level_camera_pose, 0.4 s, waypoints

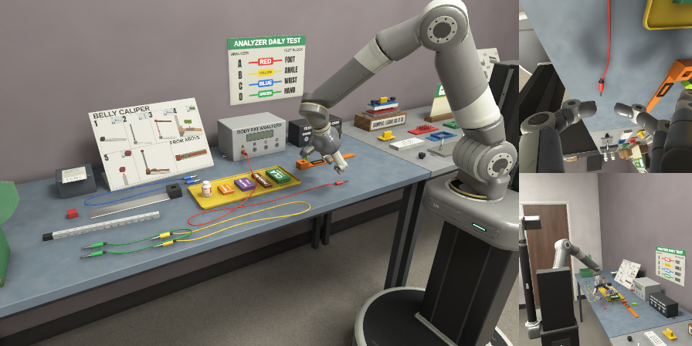R 269 518 1131, 36 88 31, -42 -14 90, 26, tips 0 -26 158, 30 123 158, 0 24 160, -30 125 157. Base. Camera 604, 0 43 90, 100 1 0
R567629533536588531458486590026t500500500i500500500m500500500r500500500 B500500500

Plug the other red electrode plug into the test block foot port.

R573648536538587531459486590027i500502498
